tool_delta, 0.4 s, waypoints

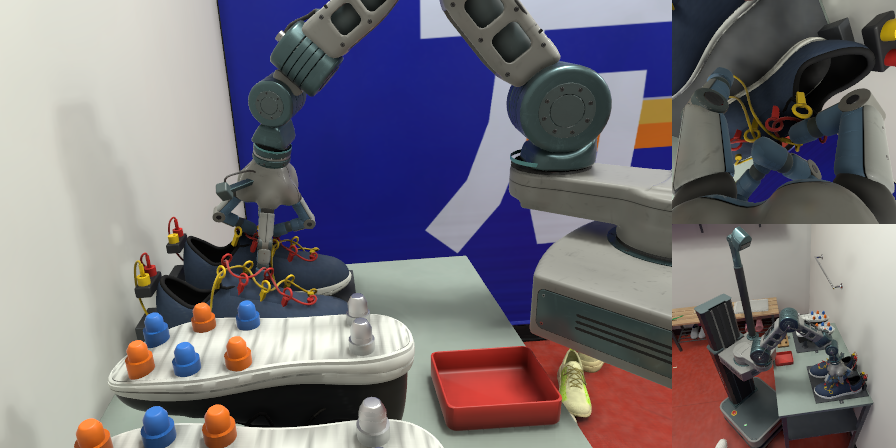R -151 331 837, -23 95 22, -10 -24 96, 51, tips 0 -94 157, 21 0 124, 0 -24 98, -21 0 125. Base. Camera 433, -2 34 94, 100 7 0

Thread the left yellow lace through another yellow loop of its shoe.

R500500504500500500501t500500500i500500500m500500501r500500499 B500500500
